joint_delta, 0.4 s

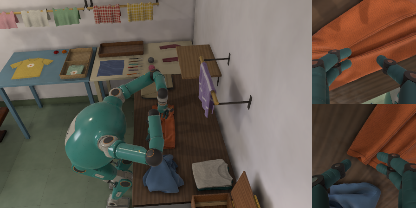R joints 137 68 -72 130 116 -92 60, 368 -109 846, -3 -1 -100, 83 55 -3, 44, tips 0 -31 145, 12 30 147, -12 30 147. L joints 131 59 -65 114 -70 98 -37, 432 68 859, -3 -3 -100, -57 -82 4, 44, tips 0 31 146, 12 -30 147, -12 -30 147. Torso joints 250. Base. Camera 397 -1225 2170, 0 74 -67, 100 -4 -5

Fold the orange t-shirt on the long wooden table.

R488499527522494494386499t500500500i500500500m500500500 L527410471394468502580499t500499500i500500500m500501500
